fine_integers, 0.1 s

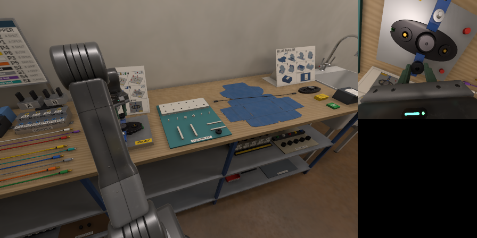R 659 -58 98, 0 0 -100, -28 96 0, 34. Camera -92 -38 627, 69 -35 -63, -45 -89 0
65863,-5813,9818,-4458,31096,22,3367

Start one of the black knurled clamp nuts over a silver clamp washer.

65852,-5873,9661,-3625,31214,22,4867
